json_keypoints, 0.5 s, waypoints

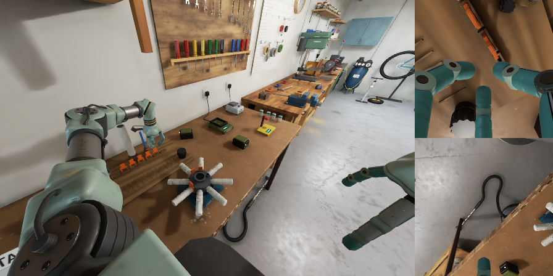R 365 -115 374, 0 0 -100, 0 100 0, 142, tips 0 -82 147, 71 41 147, -71 41 147. L 412 698 117, 1 11 -99, 14 98 11, 23, tips 0 19 147, 17 -10 147, -17 -10 146. Base. Head 38 36. Camera 94 57 633, 64 49 -59, 61 -79 0
{"right": {"points": [365.4, -114.9, 494.4, 364.9, -195.9, 374.4, 365.3, -33.8, 374.4], "thumb": [0.0, -81.8, 146.7], "index": [70.7, 40.8, 146.7], "middle": [-70.7, 40.8, 146.7]}, "left": {"points": [410.7, 685.2, 236.2, 415.1, 719.5, 119.3, 408.9, 677.2, 114.5], "thumb": [0.0, 19.5, 146.5], "index": [16.6, -9.6, 146.5], "middle": [-17.0, -10.3, 146.4]}, "base": [0.0, 0.0, 0.000], "head": [0.661, 0.630]}

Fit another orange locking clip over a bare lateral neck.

{"right": {"points": [365.6, -115.2, 494.3, 365.1, -196.2, 374.2, 365.4, -34.1, 374.3]}, "left": {"points": [408.6, 702.3, 221.7, 412.9, 738.5, 105.4, 407.6, 696.0, 99.9], "thumb": [0.0, 19.2, 146.5], "index": [16.2, -9.5, 146.2], "middle": [-16.4, -9.7, 146.5]}}
